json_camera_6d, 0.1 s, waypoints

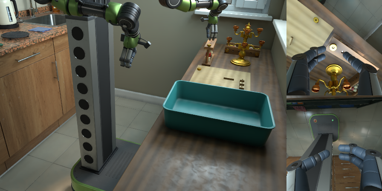R -66 -130 1099, -15 86 49, -29 43 -85, 19, tips 0 -19 130, 12 18 131, -12 17 130. L 442 -388 1672, -3 89 46, -16 -46 87, 44, tips 0 31 145, 12 -29 146, -12 -30 146. Base. Camera 1376, 3 -89 -46
{"right": {"position": [-0.066, -0.130, 1.099], "rotation": [0.943, 0.273, -0.188, -0.294, 0.429, -0.854], "gripper": 0.019, "thumb": [0.000, -0.019, 0.130], "index": [0.012, 0.018, 0.131], "middle": [-0.012, 0.017, 0.130]}, "left": {"position": [0.442, -0.388, 1.672], "rotation": [-0.987, 0.051, -0.152, -0.158, -0.459, 0.874], "gripper": 0.044, "thumb": [0.000, 0.031, 0.145], "index": [0.012, -0.029, 0.146], "middle": [-0.012, -0.030, 0.146]}, "base": [0.000, 0.000, 0.000]}

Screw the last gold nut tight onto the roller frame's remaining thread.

{"right": {"position": [-0.065, -0.129, 1.097], "rotation": [0.944, 0.271, -0.191, -0.296, 0.429, -0.854], "gripper": 0.018, "thumb": [0.000, -0.019, 0.130], "index": [0.012, 0.018, 0.130], "middle": [-0.012, 0.018, 0.130]}, "left": {"position": [0.442, -0.387, 1.670], "rotation": [-0.987, 0.054, -0.153, -0.160, -0.461, 0.873], "gripper": 0.044, "thumb": [0.000, 0.031, 0.145], "index": [0.012, -0.030, 0.146], "middle": [-0.012, -0.030, 0.147]}, "base": [-0.002, 0.006, 0.000]}
